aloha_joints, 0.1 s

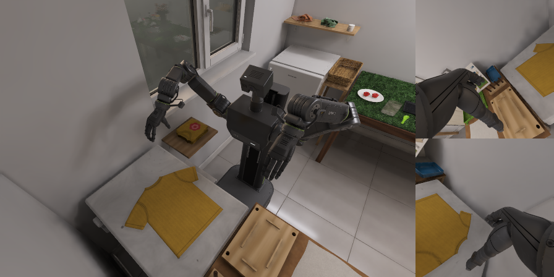R joints 157 36 -131 87 -63 71 -143, 528 -214 1220, 0 0 -100, 100 0 0, 81, tips 13 -10 103, 18 89 104, 3 90 105, -11 90 102, -24 88 86. L joints -5 144 38 82 130 -81 26, 450 264 1306, 0 -2 -100, -100 -2 0, 81, tips 13 10 103, 18 -89 104, 3 -90 105, -11 -90 102, -24 -88 86. Torso joints 625. Base. Camera 876 364 1843, -52 -45 -72, -63 77 -3
[-0.080, 2.509, 0.667, 1.424, 2.266, -1.410, 0.450, 1.00, 0.013, 0.010, 0.103, 0.018, -0.089, 0.104, 0.003, -0.090, 0.105, -0.011, -0.090, 0.102, -0.024, -0.088, 0.086, 2.746, 0.632, -2.289, 1.511, -1.103, 1.247, -2.496, 1.00, 0.013, -0.010, 0.103, 0.018, 0.089, 0.104, 0.003, 0.090, 0.105, -0.011, 0.090, 0.102, -0.024, 0.088, 0.086, 0.625, 0.000, 0.000, 0.000]

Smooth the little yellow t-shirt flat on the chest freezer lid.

[0.027, 2.404, 0.563, 1.499, 2.254, -1.396, 0.459, 1.00, 0.013, 0.010, 0.103, 0.018, -0.089, 0.104, 0.003, -0.090, 0.105, -0.011, -0.090, 0.102, -0.024, -0.088, 0.086, 2.747, 0.631, -2.289, 1.512, -1.103, 1.247, -2.495, 1.00, 0.013, -0.010, 0.103, 0.018, 0.089, 0.104, 0.003, 0.090, 0.105, -0.011, 0.090, 0.102, -0.024, 0.088, 0.086, 0.625, 0.000, 0.000, 0.000]
